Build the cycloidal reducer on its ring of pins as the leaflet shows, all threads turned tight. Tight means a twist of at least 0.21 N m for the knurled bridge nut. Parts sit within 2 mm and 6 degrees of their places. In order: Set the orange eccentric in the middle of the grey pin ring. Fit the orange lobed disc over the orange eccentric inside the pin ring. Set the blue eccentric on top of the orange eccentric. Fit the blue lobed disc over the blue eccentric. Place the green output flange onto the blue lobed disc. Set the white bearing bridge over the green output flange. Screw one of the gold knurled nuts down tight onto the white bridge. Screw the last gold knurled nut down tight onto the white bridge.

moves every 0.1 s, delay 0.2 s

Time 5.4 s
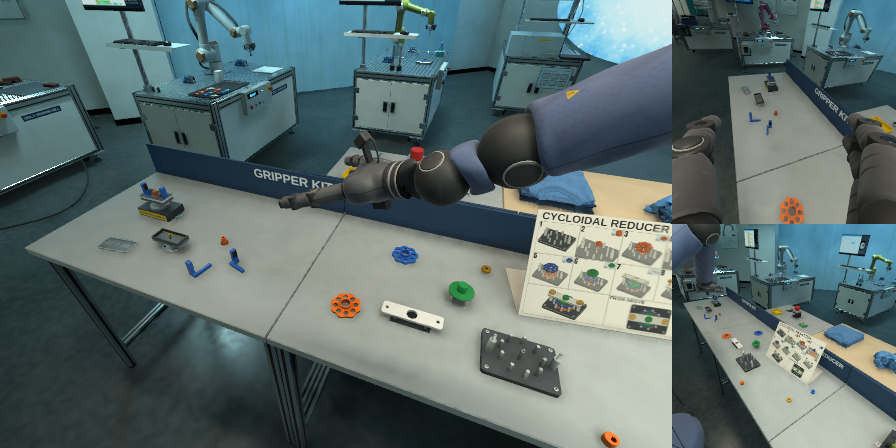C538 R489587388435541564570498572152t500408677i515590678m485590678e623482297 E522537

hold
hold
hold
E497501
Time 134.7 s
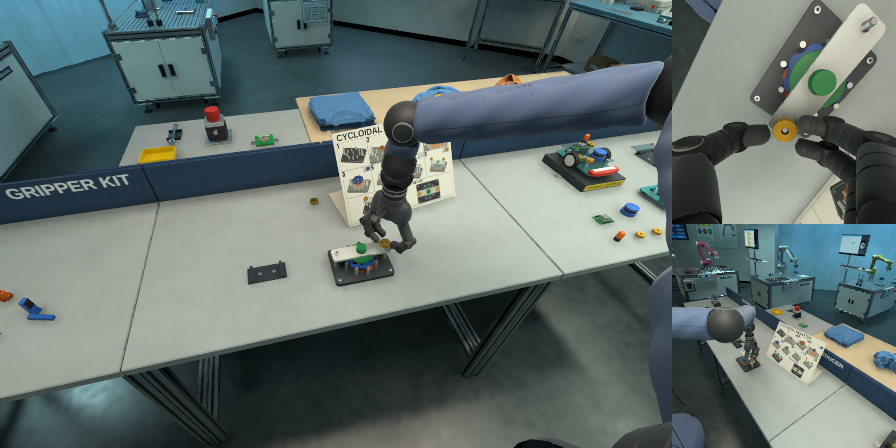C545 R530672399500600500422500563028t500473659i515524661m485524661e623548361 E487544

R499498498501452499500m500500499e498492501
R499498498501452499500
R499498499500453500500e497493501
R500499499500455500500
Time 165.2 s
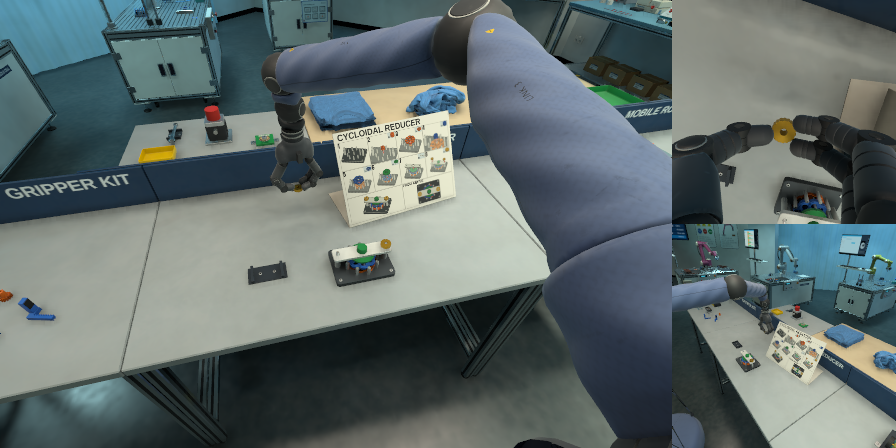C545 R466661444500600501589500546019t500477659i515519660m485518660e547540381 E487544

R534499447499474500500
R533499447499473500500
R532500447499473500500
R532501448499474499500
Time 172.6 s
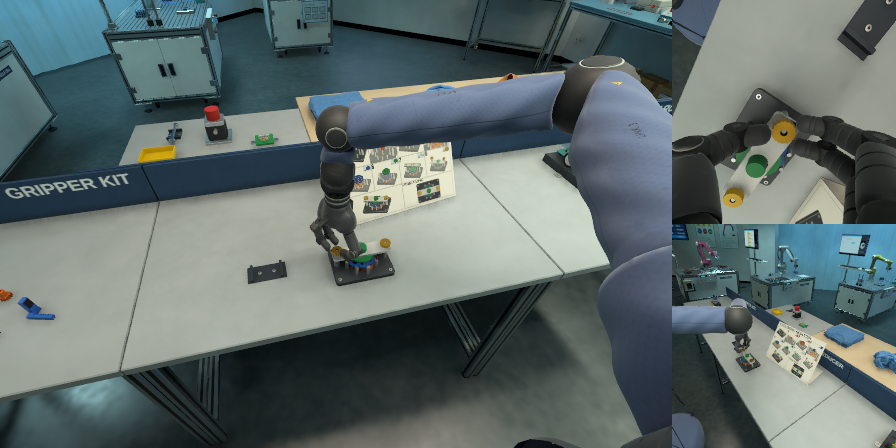C545 R495672391500600499425500566027t500474659i515523661m485523661e597557374 E487544

R500499499500452500500
R499498498500452499500
R499498499501452499500e497491501
R499498499501452500500
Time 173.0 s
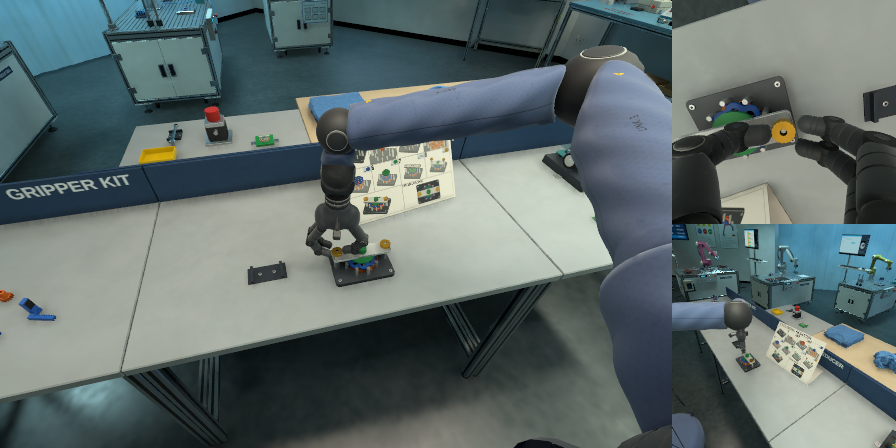C545 R495672391500600500400500500027t500475659i515524661m485524661e596554374 E487544

R499499498500451500500
R499499498500452500500e498491500
R499498499500451500500
R499498499501452499500
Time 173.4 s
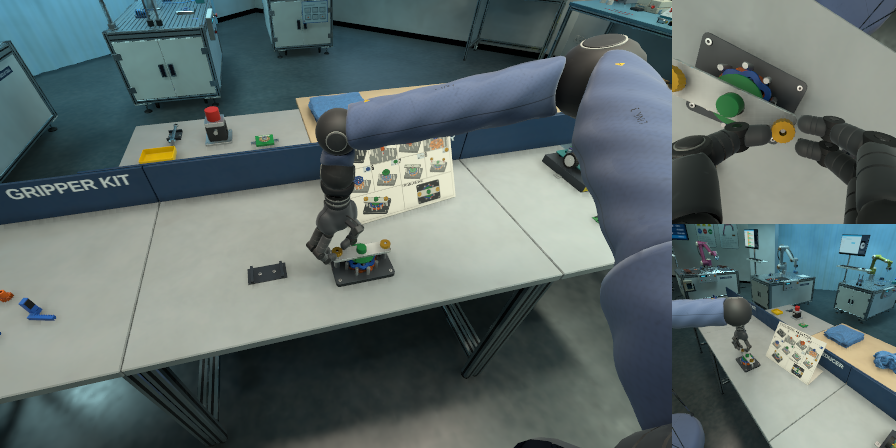C545 R495672391500600500425500434027t500475659i515524661m485524661e595550374 E487544

R500498499501452499500e496490501
R500499498500452500500
R499499499500452500500
R500500499501452500500e496492500
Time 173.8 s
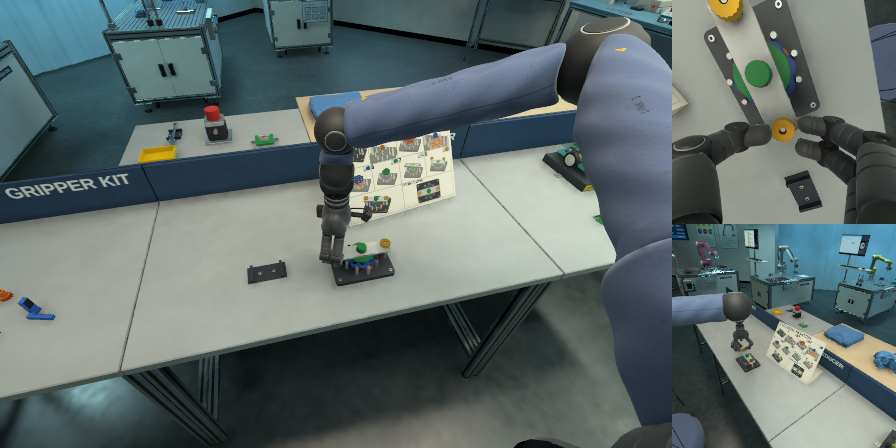C545 R496672391501600500487500401027t500475659i515524661m485524661e593545375 E487544

R499498499501451500500
R499498498500451500500
R499498498500452500500e497490499
R499498499500451500500
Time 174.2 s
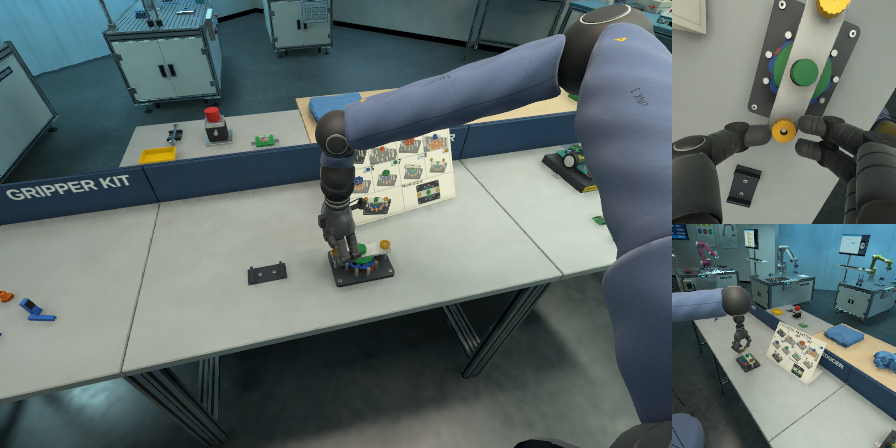C545 R496673391500600500555500417027t500475659i515524661m485524661e592541375 E487544

R499498499501452500500
R499498499501452500500e495489500
R500499499500452500500
R499499499500451500500
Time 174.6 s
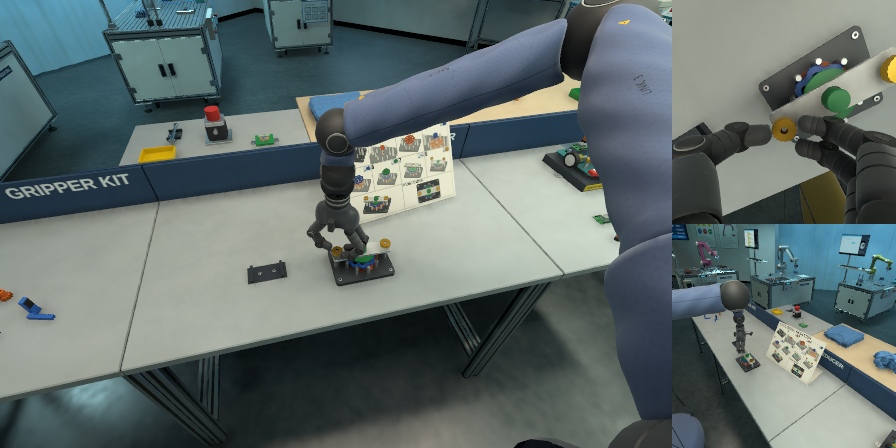C545 R495672391500600500597500474027t500475659i515524661m485524661e590535375 E487544

R499499499501451500500e493487499
R499498499501450500500
R500498499501449499500
R500498499500450499500
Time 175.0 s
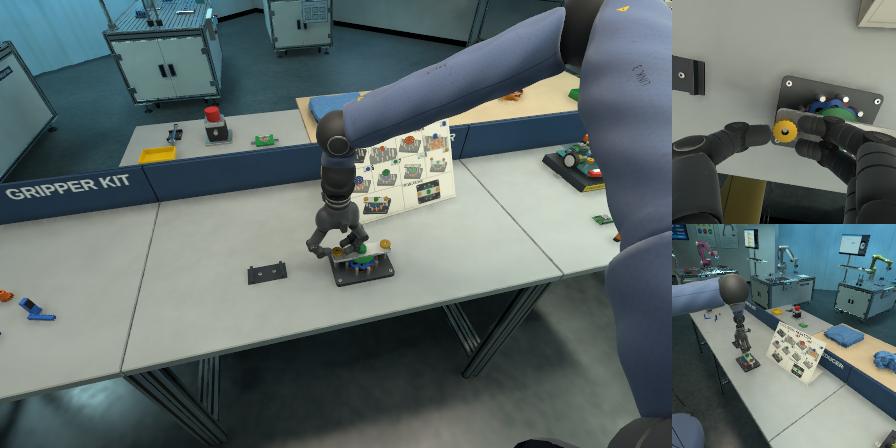C545 R495672391499600500590501544027t500475659i515524661m485524661e587530374 E487544

R499499499500454500500
R499498499500471500500
R500498499500489500500
hold
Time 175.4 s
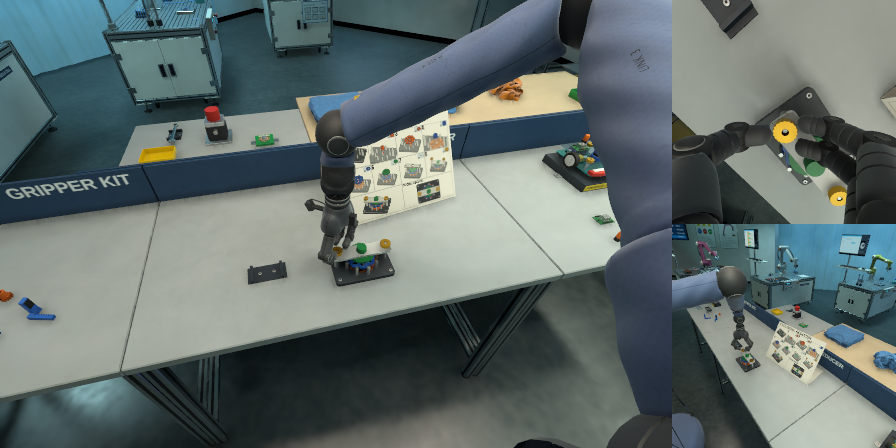C545 R496672391500600500538500593027t500475659i515524661m485524661e584524374 E487544

hold
R499500499500503500500t500505500i500495500m500495500
R499500499500507500500m500494500
R499499498500511500500t500505500i500494500e500503501
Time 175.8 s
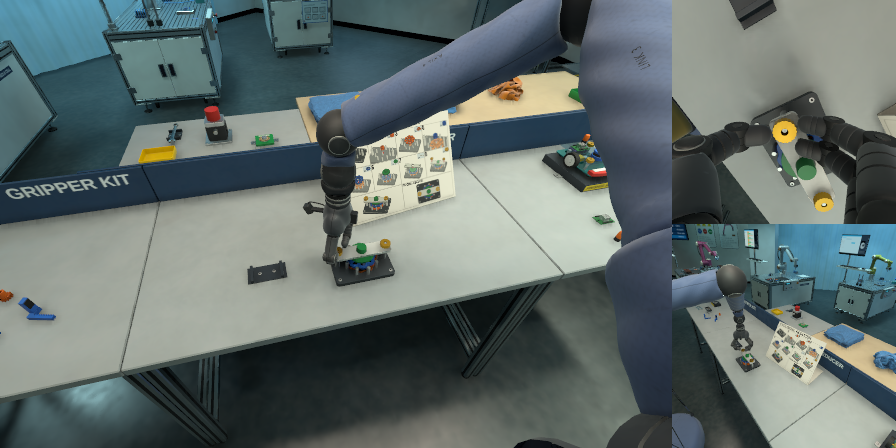C545 R496672391500600500528501596027t500475659i515524661m485524661e584524374 E487544

R499499499500517500500t500499500i500494500m500494500
R499499499500530500500t500499499i500499499m500498499
R499499499500543500500t500502498i500497498m500496498
R499500498500549500500t500505497i500496497m500495497e507515501
